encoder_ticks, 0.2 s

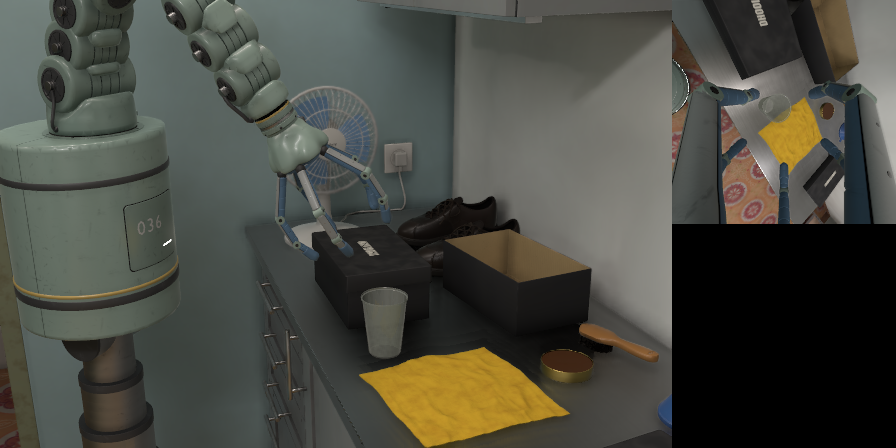R joints 9 10 16 33 0 0 3, 504 26 218, 41 30 -86, 79 -59 17, 121, tips 0 -67 192, 64 -21 191, 39 54 191, -39 54 191, -64 -21 191. Torso joints 294. Camera 1011 -1049 608, -42 85 -30, 90 43 -3
2153,2166,2236,2421,2050,2050,2087,121,0,-67,192,64,-21,191,39,54,191,-39,54,191,-64,-21,191,294

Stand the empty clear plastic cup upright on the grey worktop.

done
